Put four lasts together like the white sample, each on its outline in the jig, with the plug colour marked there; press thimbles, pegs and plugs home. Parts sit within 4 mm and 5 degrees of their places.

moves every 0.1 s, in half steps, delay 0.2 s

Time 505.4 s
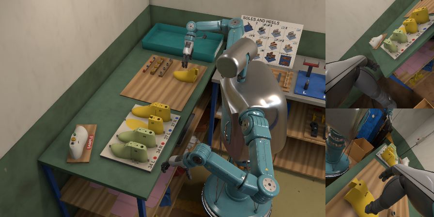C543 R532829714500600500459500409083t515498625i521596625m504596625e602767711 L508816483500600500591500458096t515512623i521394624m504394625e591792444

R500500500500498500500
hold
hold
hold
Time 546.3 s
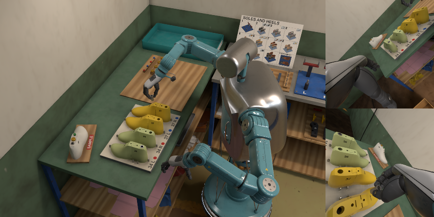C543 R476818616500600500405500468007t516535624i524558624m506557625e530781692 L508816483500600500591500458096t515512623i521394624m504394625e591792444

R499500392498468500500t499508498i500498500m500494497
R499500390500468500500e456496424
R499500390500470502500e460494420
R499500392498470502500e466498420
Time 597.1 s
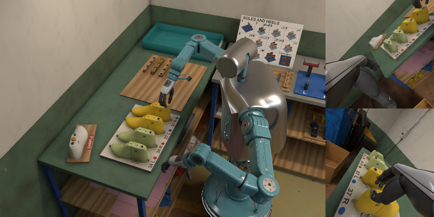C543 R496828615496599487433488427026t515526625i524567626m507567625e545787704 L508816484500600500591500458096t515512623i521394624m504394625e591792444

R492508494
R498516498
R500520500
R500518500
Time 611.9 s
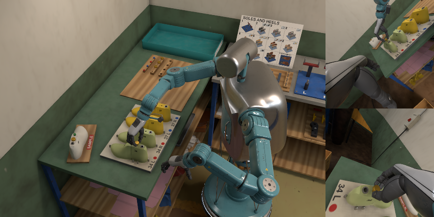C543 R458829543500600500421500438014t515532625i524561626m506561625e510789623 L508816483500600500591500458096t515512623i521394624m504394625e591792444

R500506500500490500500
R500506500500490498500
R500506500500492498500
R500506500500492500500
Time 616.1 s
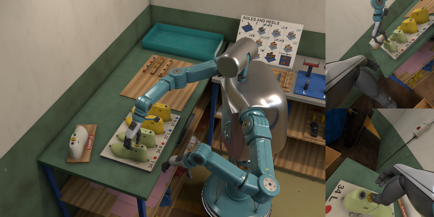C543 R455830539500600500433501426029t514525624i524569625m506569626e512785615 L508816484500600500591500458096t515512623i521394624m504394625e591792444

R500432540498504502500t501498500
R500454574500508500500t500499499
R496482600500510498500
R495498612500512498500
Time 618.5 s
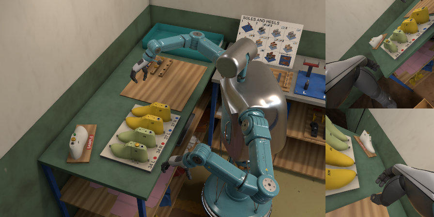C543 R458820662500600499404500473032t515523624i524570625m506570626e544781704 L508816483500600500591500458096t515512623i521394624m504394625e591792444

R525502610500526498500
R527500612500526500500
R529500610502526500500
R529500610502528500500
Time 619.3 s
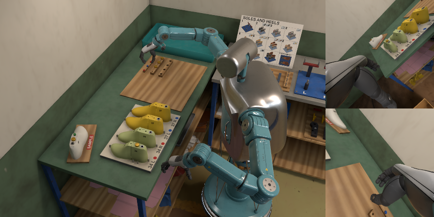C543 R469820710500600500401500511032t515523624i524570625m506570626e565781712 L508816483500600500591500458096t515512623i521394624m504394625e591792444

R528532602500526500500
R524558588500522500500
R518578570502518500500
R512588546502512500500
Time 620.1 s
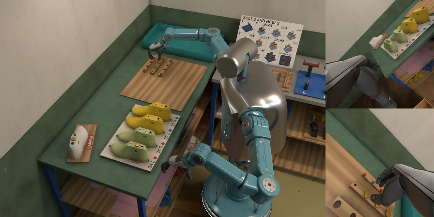C543 R478838743500600500407500538032t515523624i524570625m506570626e569783713 L508816483500600500591500458096t515512623i521394624m504394625e591792444

hold
R500502500
hold
R500500500
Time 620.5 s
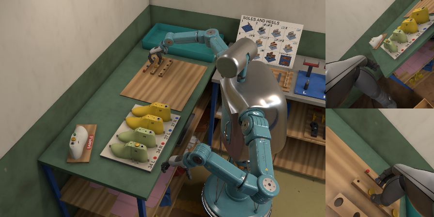C543 R478847744500600500407500538032t515523624i524570625m506570626e568784713 L508816483500600500591500458096t515512623i521394624m504394625e591792444

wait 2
R500516500500502500500
R502532500
R502536498
R500526500
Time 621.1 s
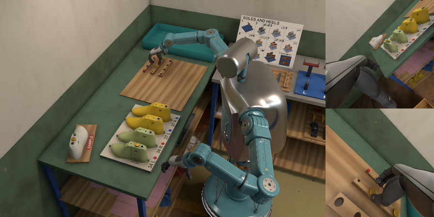C543 R478849744500600500408500538032t515523624i524570625m506570626e567784713 L508816483500600500591500458096t515512623i521394624m504394625e591792444

R500514500
hold
R500500500
Rt500502500i500498500m500496499
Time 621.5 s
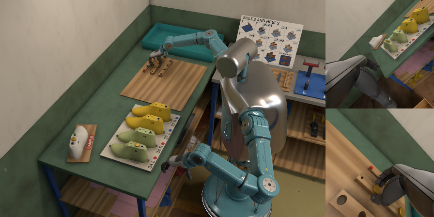C543 R478854743500600500408500539032t515523624i524570625m506570626e566786712 L508816483500600500591500458096t515512623i521394624m504394625e591792444

Rt500504500i500496500m500494499
Rt500504500i500496500m500495500
Rt500504500i500496500m500496500
Rt500504500i500496500m500496500
Ri500496500m500495500
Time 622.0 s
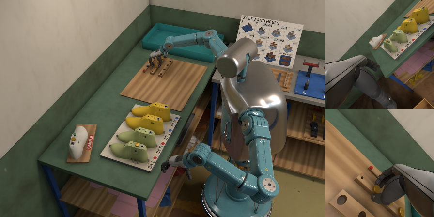C543 R478854743500600500408500539025t515526624i524567625m506565625e566786712 L508816483500600500591500458096t515512623i521394624m504394625e591792444

Rt500504500i500496500m500495500
Rt500499500i500496500m500501500
Ri500495500m500501499
Rt500504499i500499500m500497499
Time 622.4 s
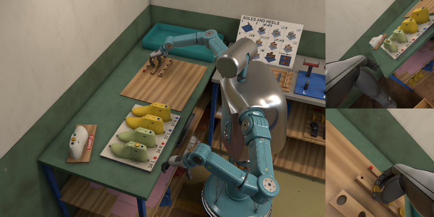C543 R478854743500600500408500539018t516529624i524563625m507562626e566786712 L508816483500600500591500458096t515512623i521394624m504394625e591792444

Rt500508499i499498499m500494499
Rt500507499m500495499
Ri499497499
Rt500507498
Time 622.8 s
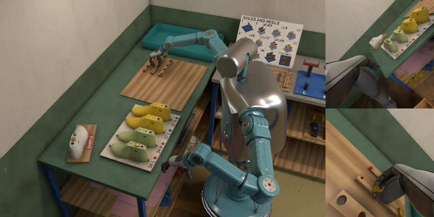C543 R478854743500600500408500539016t515530624i524561626m507561625e566786713 L508816483500600500591500458096t515512623i521394624m504394625e591792444

hold
Rm499495498
Rt500507498
R500498500i500496499
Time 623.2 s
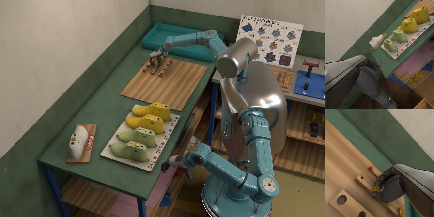C543 R478854743500600500408500539016t515530624i523561625m507561626e566786712 L508816483500600500591500458096t515512623i521394624m504394625e591792444

R500478500t500508498
R500454500
R500424500
R500404498
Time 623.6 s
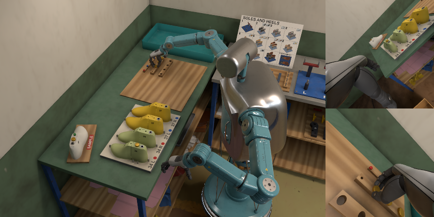C543 R478854743500600500408500539015t515530624i524561625m506561625e567785713 L508816483500600500591500458096t515512623i521394624m504394625e591792444

R498394492m500495498
R496396476500498500500t500509498
R492412450500494500500i499496498m500494497
R488434424500490500500
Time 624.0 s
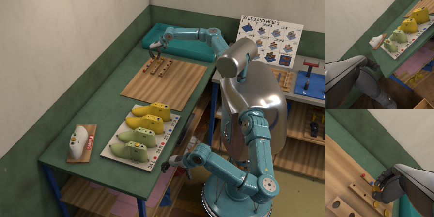C543 R478834743500600500408500539015t515530624i524561625m506561625e570782713 L508816483500600500591500458096t515512623i521394624m504394625e591792444

R486462406498488500500
R484486394498486500500t500510497m500495498
R485498390500486500500
R485500390500486500500
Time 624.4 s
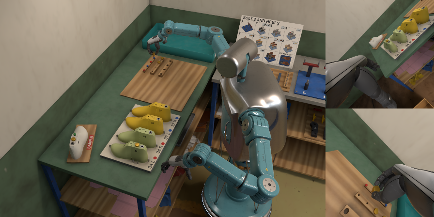C543 R476819728500600500406500533015t515530624i524561625m506560625e571781713 L508816483500600500591500458096t515512623i521394624m504394625e591792444

R485500390498486498500
R485500390498486498500
R485500390500486500500
R487500390500484500500
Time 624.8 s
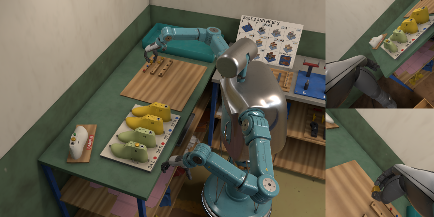C543 R473819708500600500403500524015t515530624i524561625m506560625e567781713 L508816483500600500591500458096t515512623i521394624m504394625e591792444

R489500390498482500500e454502486
R489500390498482500500e454500484
R491498390498482500500e446502478
R493500388500480500500e446504476
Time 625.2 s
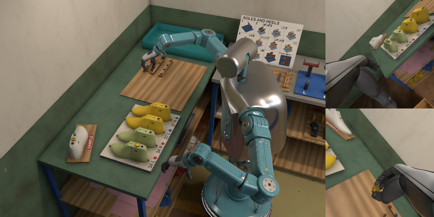C543 R470819684500600500401500513015t515530624i524561625m506560625e559783710 L508816483500600500591500458096t515512623i521394624m504394625e591792444

R493500390500478500500
R493500390500478500500
R495500390498478500500
R497500388498476500500
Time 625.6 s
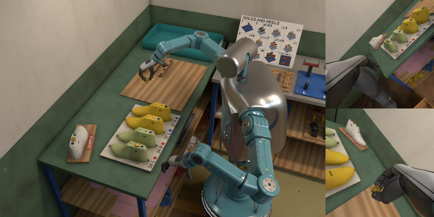C543 R468819660500600500400500499015t515530624i524561625m506560625e547783705 L508816483500600500591500458096t515512623i521394624m504394625e591792444

R499500390500474500500
R499500390500474500500e442498450
R499500390498472500500
R501500388498472500500
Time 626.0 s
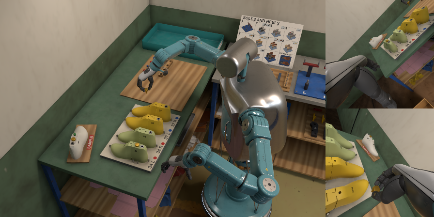C543 R467819634500600500402500480015t515530624i524561625m506560625e534785696 L508816483500600500591500458096t515512623i521394624m504394625e591792444

R501500390500470500500i499497500m500494498
R503498390500470502500
R503498390500470502500e454498430
R503500390500470500500e458494426
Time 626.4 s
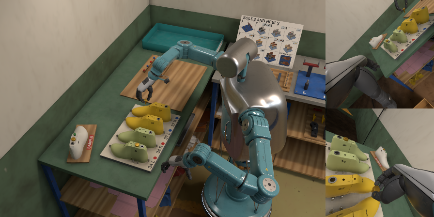C543 R467819610500600500408500460015t515531624i524561625m506560625e523785684 L508816483500600500591500458096t515512623i521394624m504394625e591792444

R503500390498468500500
R505500390498470500500
R504504398498472500500
R502508412500476502500
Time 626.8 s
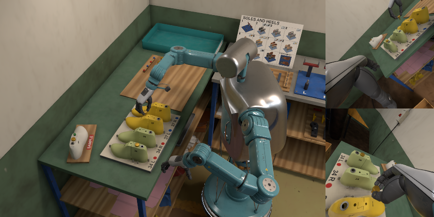C543 R468819587500600500420500440015t515531624i523561626m506560625e514785668 L508816483500600500591500458096t515512623i521394624m504394625e591792444

R500516444500484502500
R500522474
R500516494498498500500
hold
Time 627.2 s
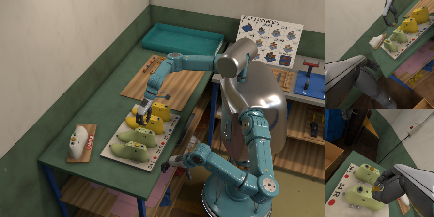C543 R468820569500600500431500428015t515531624i523561626m506560625e509786653 L508816483500600500591500458096t515512623i521394624m504394625e591792444

hold
R500500500
hold
hold
hold
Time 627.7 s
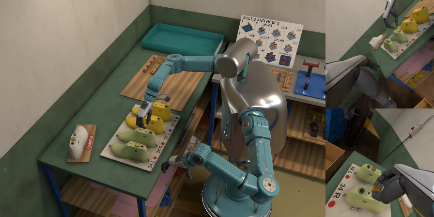C543 R468823568500600500432500427015t515531624i523561626m506560625e510788653 L508816483500600500591500458096t515512623i521394624m504394625e591792444

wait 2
R502506500
R502514500
R502516500500500498500
R500514502
R500512500t499509498i500497499m499493497
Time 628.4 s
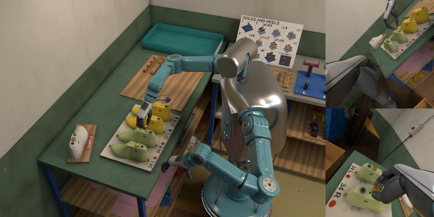C543 R468825568500600500432500427015t515531624i523561626m506560625e510788653 L508816483500600500591500458096t515512623i521394624m504394625e591792444

R500512500500502500500
R500508500500510500500e500496500
R500506500500520500500
R500502500500524500500
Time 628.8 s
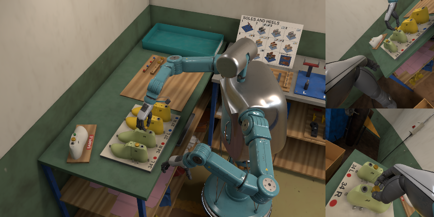C543 R468827568501600500431500428015t515531624i524561625m506560625e510790653 L508816483500600500591500458096t515512623i521394624m504394625e591792444

R502504500500526500500
R500502500500526500500
R500500500500524500500
R500500500
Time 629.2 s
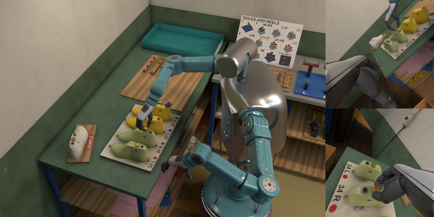C543 R469828568501600499419500441015t515531624i524561625m506560625e510789652 L508816483500600500591500458096t515512623i521394624m504394625e591792444

R500500500502504502500
hold
R500500500500500500500
hold
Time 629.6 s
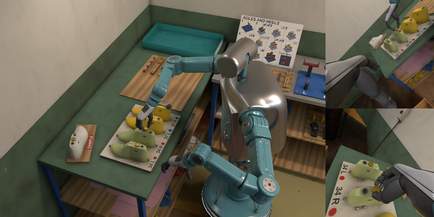C543 R468828568500600500415500448015t515531624i524561625m506560625e509789651 L508816483500600500591500458096t515512623i521394624m504394625e591792444

R500502500500496500500
R500502500500492500500
R500502500500490500500
R500502500500490500500
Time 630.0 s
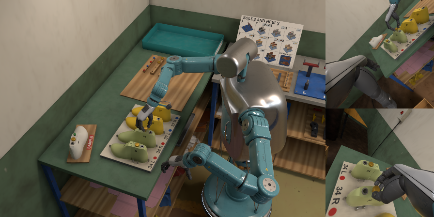C543 R468828568500600500415500447015t515531624i524561625m506560625e509789651 L508816483500600500591500458096t515512623i521394624m504394625e591792444

R500504500500490500500
R500504500500490500500
R500504500500492498500
R500504500500492498500
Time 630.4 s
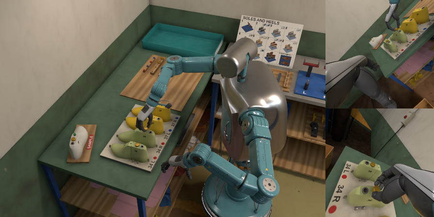C543 R468829568500600500420500440015t515531624i524561625m506560625e510790652 L508816483500600500591500458096t515512623i521394624m504394625e591792444

R500504502500490500500
R500506502500490500500
R500506500500490500500
R500506500500490500500
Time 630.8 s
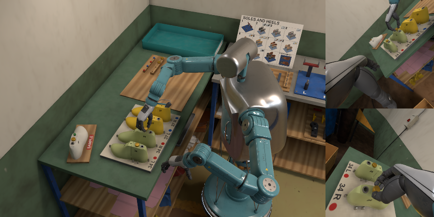C543 R469829568500600500424500435015t515531624i524561625m506560625e510790653 L508816483500600500591500458096t515512623i521394624m504394625e591792444

R500506500500490500500
R500508500500490500500
R500508500500490500500
R500508500500492498500t499507498i500498499m500495498
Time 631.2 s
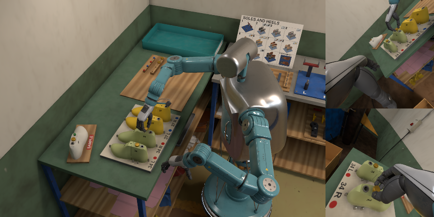C543 R468829568500600499429500430015t515531624i524561625m506560625e510791653 L508816483500600500591500458096t515512623i521394624m504394625e591792444

Rt500502499i500499500m500498499
Rt500499500i500501500m500501500
Rt500499500i500502500
Rt500499500i500502500m500502500
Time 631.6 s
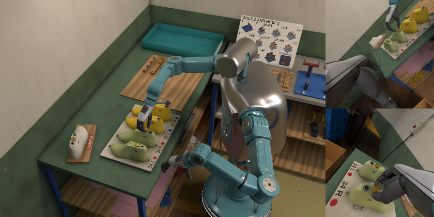C543 R468830568501600499432500427016t515529624i524561625m506560625e510791654 L508816483500600500591500458096t515512623i521394624m504394625e591792444

Rt500498500i500503500m500503500
Rt500494500i500506500m500507500
Rt500495500i500506500m500507500
Rt500498500
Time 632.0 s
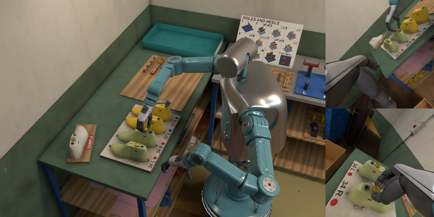C543 R469830568501600499432500427020t515528624i524563625m506562625e510791653 L508816483500600500591500458096t515512623i521394624m504394625e591792444

Rm501502500
R500496500
R500480500
R498464498
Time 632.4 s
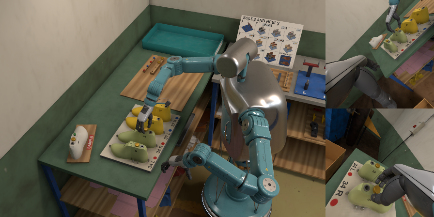C543 R469830568501600499432500427030t515524624i524569625m506569625e510791653 L508816483500600500591500458096t515512623i521394624m504394625e591792444

R488470486502500502500
R478486476e492482468
R480498480
R488502488
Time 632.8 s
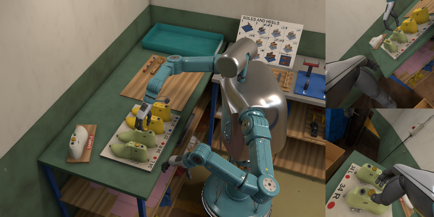C543 R468825567500600500432500427030t515524624i524569625m507569625e509789652 L508816484500600500591500458096t515512623i521394624m504394625e591792444

R496510496
R500514500
R500516500
R500516500
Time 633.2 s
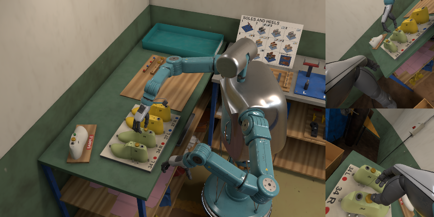C543 R465826564500600500432500427030t515524624i524569625m507569625e509788648 L508816483500600500591500458096t515512623i521394624m504394625e591792444

R500514500
R500518500
R498524500
R498530502t501500500
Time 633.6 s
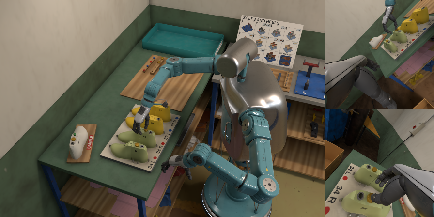C543 R465828564500600500432500427030t515524624i524569625m507569625e509789648 L508816483500600500591500458096t515512623i521394624m504394625e591792444

R500532502
R500530502
hold
hold
